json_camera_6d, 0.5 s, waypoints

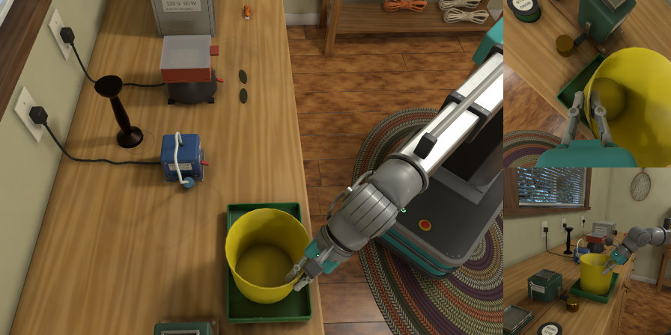R 80 206 727, -55 70 45, -71 -68 18, 8. Camera 839, 0 -56 -83
{"arm": {"position": [0.080, 0.206, 0.727], "rotation": [-0.433, 0.226, -0.872, -0.715, -0.676, 0.179], "gripper": 0.008}}

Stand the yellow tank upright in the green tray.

{"arm": {"position": [0.080, 0.208, 0.729], "rotation": [-0.439, 0.231, -0.868, -0.717, -0.673, 0.183], "gripper": 0.034}}
